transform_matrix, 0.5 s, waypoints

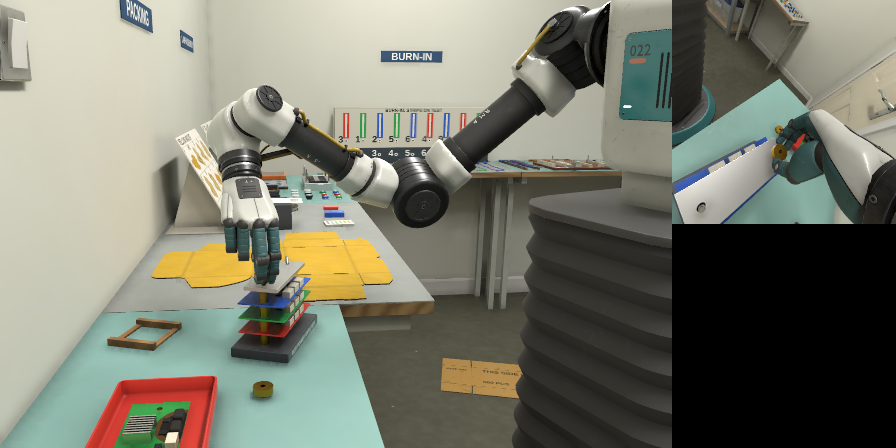R 501 -281 932, 0 0 -100, 12 99 0, 20, tips 15 30 124, 24 65 125, 6 64 125, -10 40 65, -21 39 59. Base. Camera 757 500 1190, -42 -88 -22, -90 43 0
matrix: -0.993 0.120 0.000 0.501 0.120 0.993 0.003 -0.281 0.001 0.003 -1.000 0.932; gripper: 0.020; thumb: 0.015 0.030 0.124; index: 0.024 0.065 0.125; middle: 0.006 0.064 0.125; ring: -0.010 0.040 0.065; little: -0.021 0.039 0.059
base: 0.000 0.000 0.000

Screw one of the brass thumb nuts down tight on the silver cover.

matrix: -0.795 0.606 -0.002 0.500 0.606 0.795 -0.002 -0.281 0.001 -0.003 -1.000 0.931; gripper: 0.004; thumb: 0.016 0.039 0.122; index: 0.023 0.060 0.124; middle: 0.006 0.059 0.123; ring: -0.010 0.040 0.059; little: -0.021 0.039 0.054
